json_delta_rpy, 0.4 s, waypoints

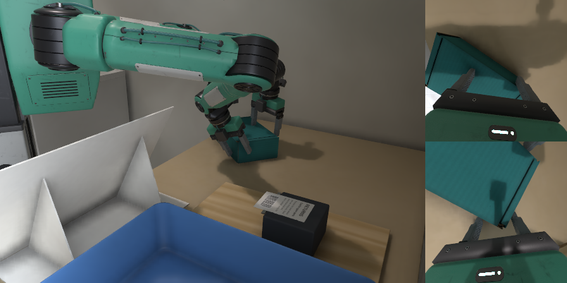R 558 -111 42, 48 -4 -88, 57 -75 34, 65. L 690 -43 85, 3 15 -99, 36 -92 -13, 96. Base. Camera 105 -1077 511, 32 87 -38, 94 -35 0

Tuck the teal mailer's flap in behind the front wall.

{"right": {"position": {"x": -20.9, "y": -13.4, "z": 13.7}, "rotation": {"roll": 0.4, "pitch": 0.8, "yaw": -1.2}, "grip": 0.58}, "left": {"position": {"x": -10.9, "y": 1.1, "z": 27.7}, "rotation": {"roll": -2.3, "pitch": -1.0, "yaw": -0.6}}, "base": {"forward": -0.1, "left": 0.0, "turn_left": 0.0}}
